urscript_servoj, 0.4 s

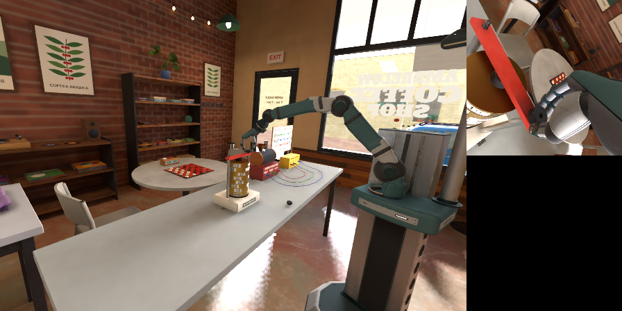R joints 65 34 72 36 -15, 359 -618 307, -13 -10 -99, 61 -79 0, 23, tips 14 26 124, 20 65 125, 4 63 125. Torso joints 594. Base. Camera 1090 364 550, -52 -82 -22, -85 53 4
servoj([1.1284, 0.5940, 1.2589, 0.6261, -0.2645])
rq_move(194)
set_thumb([0.014, 0.026, 0.124])
set_index([0.020, 0.065, 0.125])
set_middle([0.004, 0.063, 0.125])
set_torso([0.594])
set_base([0.000, 0.000, 0.0000])

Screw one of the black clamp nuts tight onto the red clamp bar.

servoj([1.1453, 0.5964, 1.2560, 0.6432, -0.0004])
rq_move(237)
set_thumb([0.020, 0.057, 0.112])
set_index([0.020, 0.045, 0.118])
set_middle([0.005, 0.053, 0.121])
set_base([0.000, 0.000, 0.0001])
